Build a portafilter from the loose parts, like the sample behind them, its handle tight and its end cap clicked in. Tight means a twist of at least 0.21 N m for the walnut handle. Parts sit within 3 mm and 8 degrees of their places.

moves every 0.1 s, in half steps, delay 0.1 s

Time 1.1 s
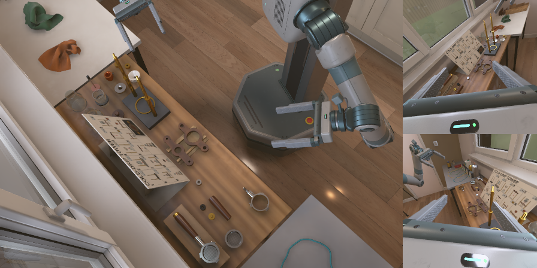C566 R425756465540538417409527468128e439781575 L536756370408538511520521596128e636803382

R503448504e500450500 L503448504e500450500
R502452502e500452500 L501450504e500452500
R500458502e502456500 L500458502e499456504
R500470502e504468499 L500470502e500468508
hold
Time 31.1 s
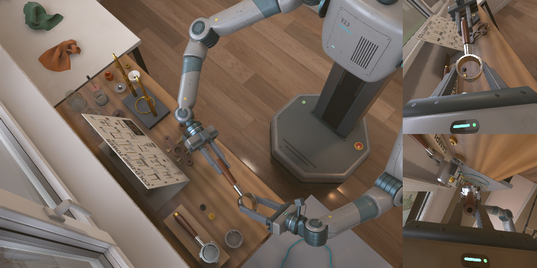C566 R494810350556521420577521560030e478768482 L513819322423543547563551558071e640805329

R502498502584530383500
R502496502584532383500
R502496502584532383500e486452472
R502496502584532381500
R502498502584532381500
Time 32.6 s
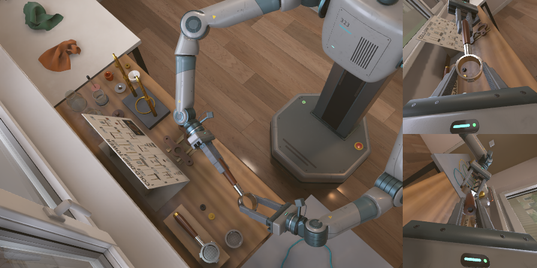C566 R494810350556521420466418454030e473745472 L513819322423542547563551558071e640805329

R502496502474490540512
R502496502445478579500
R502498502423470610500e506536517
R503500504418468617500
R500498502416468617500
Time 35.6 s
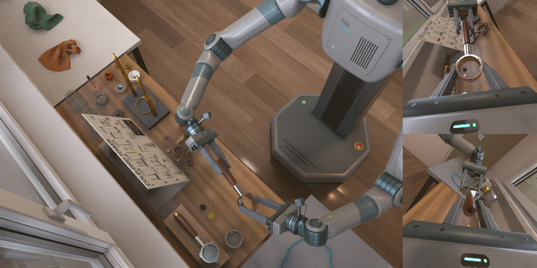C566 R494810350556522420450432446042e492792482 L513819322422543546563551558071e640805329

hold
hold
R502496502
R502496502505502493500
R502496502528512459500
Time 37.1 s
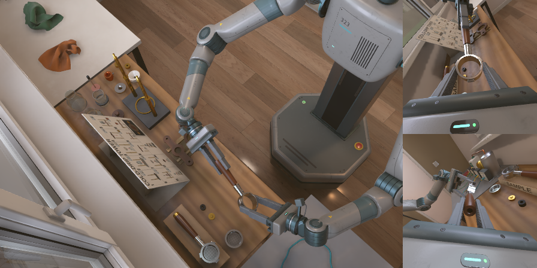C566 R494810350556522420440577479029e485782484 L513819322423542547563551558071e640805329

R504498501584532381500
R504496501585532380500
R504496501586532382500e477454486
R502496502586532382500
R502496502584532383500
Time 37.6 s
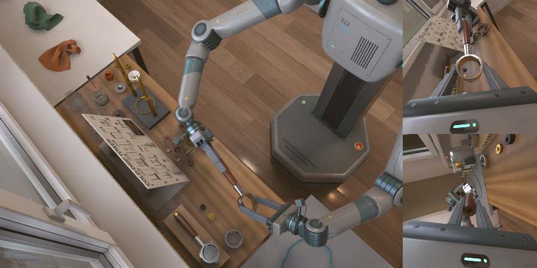C566 R494810350556522420526587542029e481773483 L513819322422542547563551558071e640805330

R502498502584532381500
R502498502584532381500
R502496500585530380500
R502496500586530382500
R502496500584530383500
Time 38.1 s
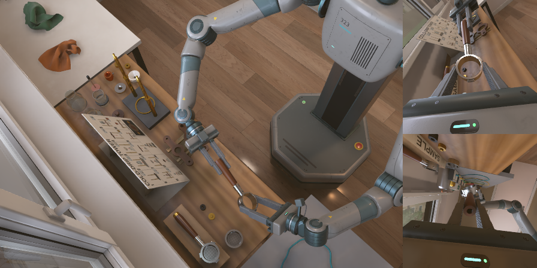C566 R494810350556521420582498557029e477765481 L513819322422542547563551559071e640805330

R504498501584530383500
R502498502584530381500e490450469
R502496502584530381500
R502496500584530381500
R502496500584530381500
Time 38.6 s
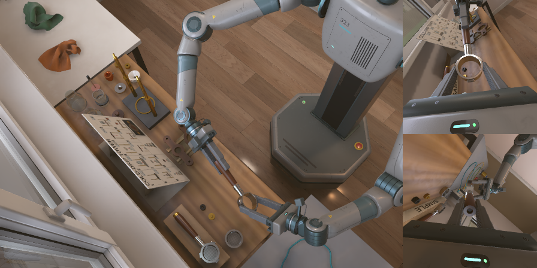C566 R494810350556521420545411508029e474754477 L512819322422542546563551559071e640805330

R504496501584532381500
R502496502579530388500
R502496502555522421500
R502498502528510459500 L502496502
hold
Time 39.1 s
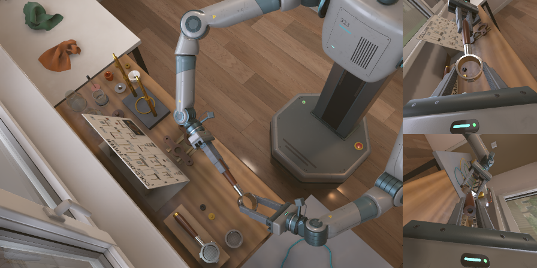C566 R494810350556522420469416455030e473745472 L513819322422542546563551559071e640805330

R502498502
hold
R502498502495498507512
R502498502471488539500
R502498502444478577500
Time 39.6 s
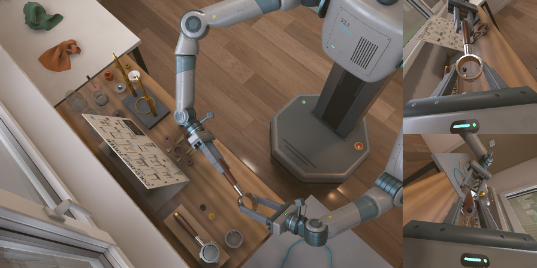C566 R494810350556522420469416455042e473745472 L513819322423542547563551558071e640805329

R502498502426470605500
R500498502418468617500
R502496502416468619500
R500498502414468618500
R502498502414468618500
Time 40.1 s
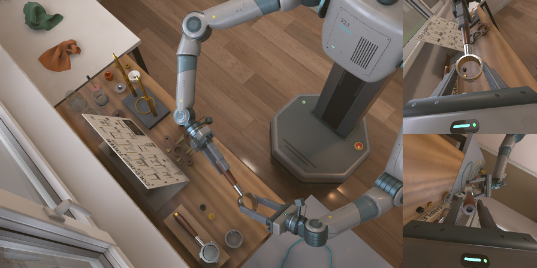C566 R494810350556522420547412509042e474752476 L513819322423543547563551558071e640805329

R502498502416468617500
R502498502416468619500
R502496502416468619500e512536508
R502498502414468618500
R502496502414468618500
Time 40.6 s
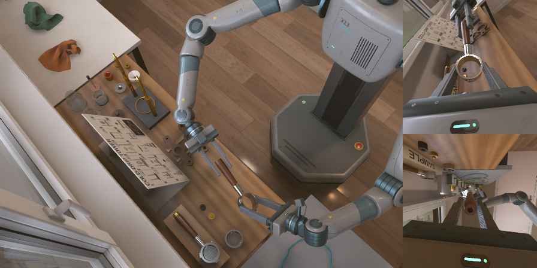C566 R494810350557522421581500558042e476762480 L513819322423543547563551558071e640805329

R502498502416468617500
R500498502416468619500
R502498502416468619500
R502498502414468618500
R502498502414466618500
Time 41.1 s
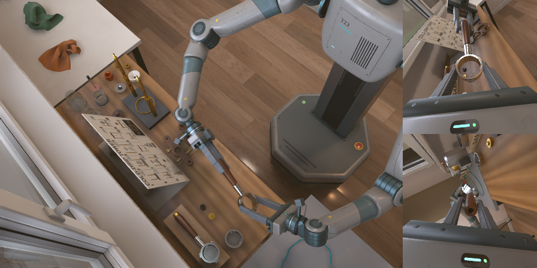C566 R494810350557522421524588542042e479771482 L513819322423543547563551558071e640805329

R502498502416468617500
R502498502416468617500
R502498502416468617500e522536496
R502498502414468618500
R502498500415468620500
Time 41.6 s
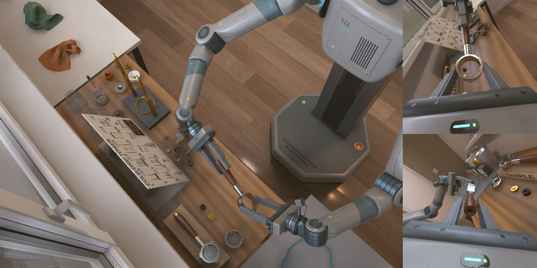C566 R494810350556522421439577479042e484780483 L513819322423543547563551558071e640805329

R502498502415466620500
R500496500416468619500
R502496502416468617500
R502498502416468617500
R502498502414466618500e521528485
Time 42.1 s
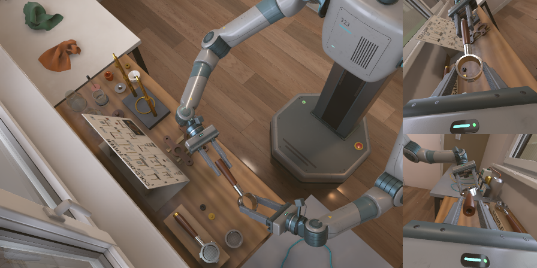C566 R494810350556522420423479440042e490788483 L513819322423543547563551558071e640805329

R502498500419468613500
R502498500443478579500
R502496502472490543479
R502496502
R500496502498500502500
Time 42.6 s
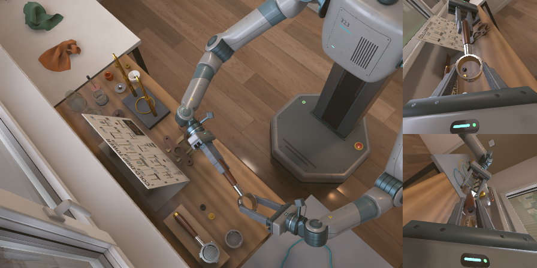C566 R494810350556522420466418454030e493793481 L513819322422542547563551558071e640805329

hold
R500496502505502493500 L502496502500500500500
R502496500528510459500
R502496502555522421500
R502496502574530395500
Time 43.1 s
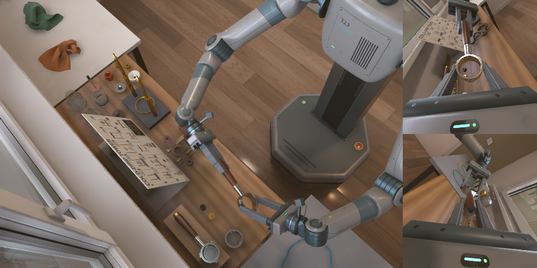C566 R494810350556522420455427448029e493793481 L513819322422542547563551558071e640805329

R502498502582532385500
R502498502584532383500
R502498502584532381500
R502498502584532381500
R502496502584532381500
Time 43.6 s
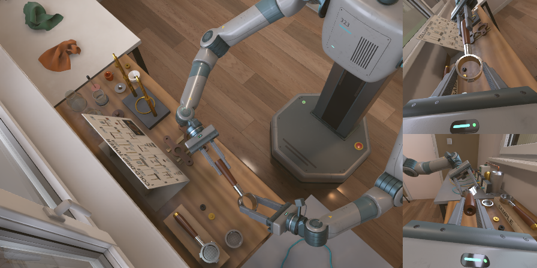C566 R494810350556522420417523449029e488787483 L513819322422542547563551559071e640805329

R502496502584532381500e474456493
R502496502586530382500
R503496504584530381500
R502498502584530381500
R502498502584532381500
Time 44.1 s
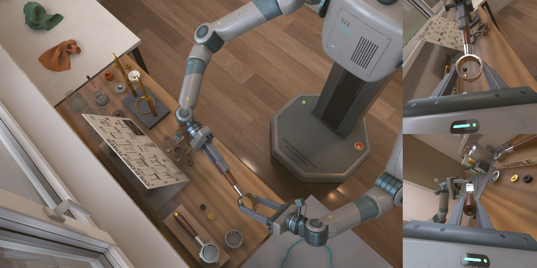C566 R494810350556522420471596506029e483778483 L513819322422542547563551559071e640805329

R500496502586532382500
R502496502586532382500
R502496502586532382500
R502498502584532383500
R502498502584532383500
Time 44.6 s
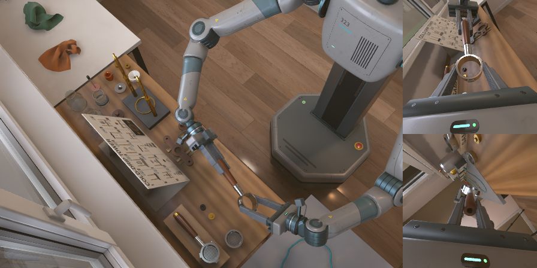C566 R494810350556521420557559556030e479770482 L513819322422542547563551559071e640805330

R502498502584530383500
R502496502585530380500
R502496502585530380500
R502496502585530380500
R502498502584530383500e490454469
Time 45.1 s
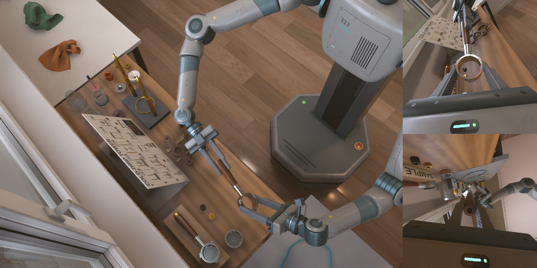C566 R494810350556521420579456543030e476761480 L513819322422542547563551559071e640805330

R502498502584532383500
R502498502584532383500
R502496502584532381500
R502496502584532381500
R502496502579530388500
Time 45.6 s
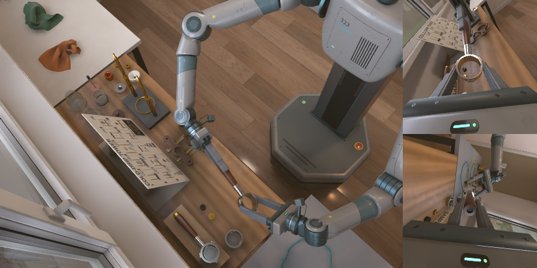C566 R494810350556522420511402481030e473751475 L513819322422542547563551559071e640805329

R502496502555520421500
R502498502528510459500
L502498502
hold
hold
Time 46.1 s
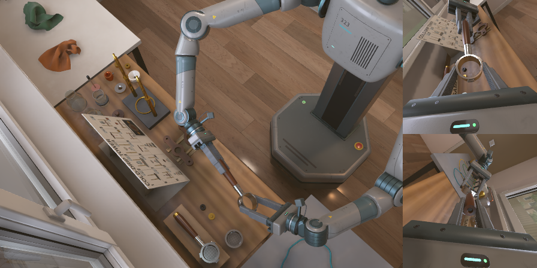C566 R494810350556522420466418454030e473745471 L513819322422542547563551559071e640805330

R502496502472488541512e502510500
R502496502445478579500
R502498502423470610500
R503498504418468617500
R503498504416466617500
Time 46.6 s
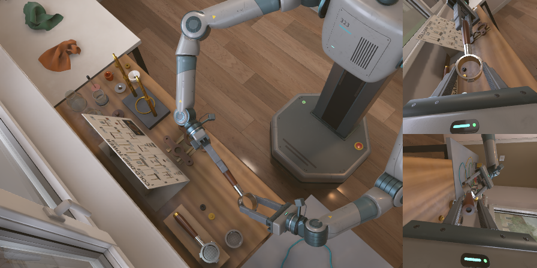C566 R494810350556522420512402482042e473748474 L513819322423543547563551558071e640805329

R500498502416466617500
R500498502414466618500
R502498502415468620500
R502498502415468620500
R502498502416468617500
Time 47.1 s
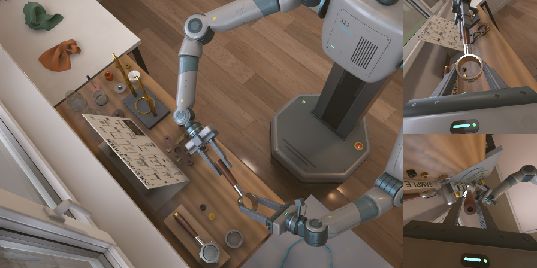C566 R494810350557522421579457545042e475758478 L513819322423543547563551558071e640805329

R500498502416468617500
R502498502416468617500e515540505
R502498502414468618500
R502496502414468618500
R502498502414468618500
